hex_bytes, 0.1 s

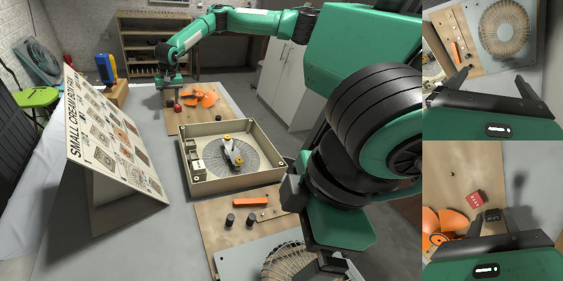R -150 467 773, 0 100 0, -95 0 -30, 48. L 148 286 124, 1 100 -1, -14 -1 -99, 110. Base. Camera 1302, 5 66 75, 100 -8 0

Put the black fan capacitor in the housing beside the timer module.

7FF8088008067FB800E71800800800800800800000800800800
